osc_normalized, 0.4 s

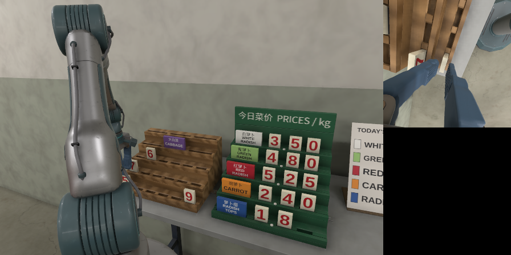R 431 323 100, 7 0 -100, -100 1 -7, 20. Base. Camera -222 -318 593, 84 42 -35, 42 -90 -6

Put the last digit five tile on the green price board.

[0.007, -0.001, -0.116, 0.000, 0.000, 0.000, 0.56, 0.000, 0.000, 0.000]
